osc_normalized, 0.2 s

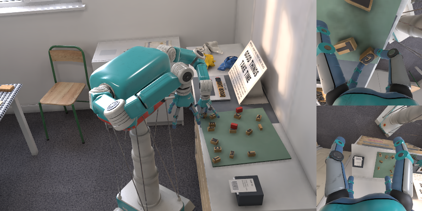R 446 -183 440, -1 0 -100, 0 100 0, 126, tips 0 -73 123, 72 0 123, 0 72 123, -72 0 123. L 245 343 31, -5 -1 -100, 11 -99 0, 36, tips 0 24 123, 96 0 108, 0 -26 123, -93 0 112. Base. Camera 1057 -1093 1288, -52 63 -58, 80 59 -8

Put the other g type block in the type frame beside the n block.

[0.000, 0.000, 0.000, 0.000, 0.000, 0.000, -1.00, 0.000, 0.000, 0.000, 0.000, 0.000, 0.000, 0.000, 0.000, 0.000, 0.000, 0.000, 0.000, 0.001, 0.000, 0.016, 0.000, 0.000, 0.000, 0.68, 0.000, -0.009, 0.001, 0.000, 0.000, 0.000, 0.000, 0.009, 0.000, 0.000, 0.000, 0.000, 0.000, 0.000, 0.000]
